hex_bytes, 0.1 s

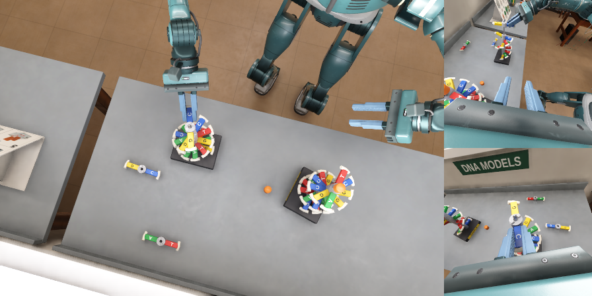R -78 835 260, 4 62 -79, -100 0 -6, 15. L 331 752 237, -79 58 21, 26 0 96, 30. Base. Camera 1110, 1 98 20, 100 -1 0

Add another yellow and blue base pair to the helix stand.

7767FF86D800800800FFF800800800800800800BA8800800800
